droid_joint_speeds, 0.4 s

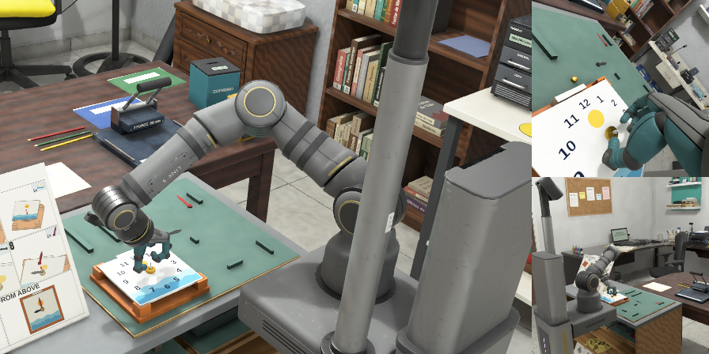R joints -10 60 50 92 116 -90 -14, 391 219 55, 1 0 -100, 11 -99 0, 15, tips 14 20 91, 14 59 91, 5 36 62. Torso joints 532. Base. Camera -593 960 974, 60 -63 -49, -68 -73 10

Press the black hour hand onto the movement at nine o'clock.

[0.31, -0.26, 0.11, 0.49, -0.46, 0.31, -0.59, 0.81, 0.000, 0.000, 0.000, 0.000, 0.000, 0.000, 0.000, 0.000, 0.000, 0.000, 0.000, 0.000, 0.000]
